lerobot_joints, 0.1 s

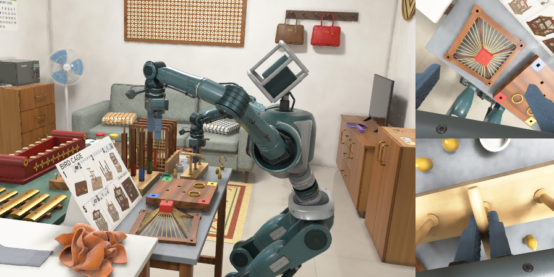R joints 104 62 -113 107 -87 78 -132, 435 -306 81, 0 0 -100, -7 -100 0, 11. L joints 147 45 -130 80 -55 101 -126, 460 330 362, 0 0 -100, 48 -88 0, 110. Torso joints 261. Base. Camera 55 1657 689, 16 -96 -24, -98 -17 5
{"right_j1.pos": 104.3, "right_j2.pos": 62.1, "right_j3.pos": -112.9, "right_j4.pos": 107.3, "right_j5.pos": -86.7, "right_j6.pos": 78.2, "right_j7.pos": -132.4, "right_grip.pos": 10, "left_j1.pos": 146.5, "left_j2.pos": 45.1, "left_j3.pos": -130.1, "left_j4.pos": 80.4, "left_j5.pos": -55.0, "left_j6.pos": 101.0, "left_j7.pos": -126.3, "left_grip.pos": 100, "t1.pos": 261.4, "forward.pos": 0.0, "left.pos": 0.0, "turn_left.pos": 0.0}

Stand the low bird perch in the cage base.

{"right_j1.pos": 105.2, "right_j2.pos": 62.3, "right_j3.pos": -112.3, "right_j4.pos": 107.5, "right_j5.pos": -85.9, "right_j6.pos": 79.5, "right_j7.pos": -132.5, "right_grip.pos": 0, "left_j1.pos": 146.6, "left_j2.pos": 45.2, "left_j3.pos": -130.1, "left_j4.pos": 80.5, "left_j5.pos": -55.0, "left_j6.pos": 101.0, "left_j7.pos": -126.3, "left_grip.pos": 100, "t1.pos": 261.5, "forward.pos": -0.2, "left.pos": 0.0, "turn_left.pos": 0.0}
